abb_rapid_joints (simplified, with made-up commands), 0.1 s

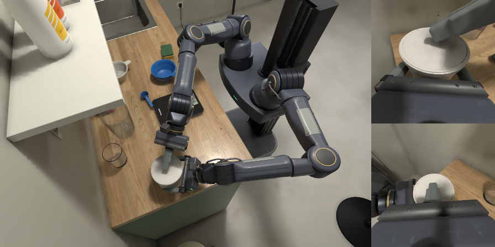R joints -27 80 43 44 107 -32 20, 627 335 134, 52 63 -58, 77 -64 0, 0. L joints -106 -73 -99 91 118 -25 -33, 627 339 51, 78 -45 -42, -50 -87 0, 110. Torso joints 536. Camera 615 618 851, -14 -50 -85, -93 36 -6
T_ROB_R: MoveAbsJ [-27.5,79.6,43.2,44.1,106.8,-32.2,20.0], v10, fine, tool0;
T_ROB_R: g_MoveTo 0.0;
T_ROB_L: MoveAbsJ [-106.4,-72.5,-99.2,90.8,117.7,-24.9,-33.1], v10, fine, tool0;
T_ROB_L: g_MoveTo 110.0;
Set_torso [536.5];

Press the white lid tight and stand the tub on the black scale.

T_ROB_L: MoveAbsJ [-106.3,-72.6,-99.1,90.8,117.7,-25.1,-33.2], v10, fine, tool0;
T_ROB_L: g_MoveTo 99.0;
